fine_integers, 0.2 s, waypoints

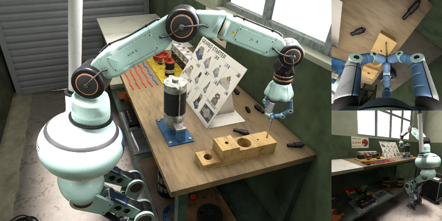R 562 -269 935, 0 0 -100, -1 -100 0, 5, tips 0 -10 132, 9 5 132, -9 5 132. Base. Camera -69 -933 1509, 26 79 -55, 95 -31 0
56194,-26862,93478,31381,-127,-11,451,0,-1020,13213,904,490,13223,-897,502,13235,0,0,0

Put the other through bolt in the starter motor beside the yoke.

56012,-26630,97505,31377,147,0,0,0,-421,12813,55,-10,12573,3,2,12585,-1,15,0
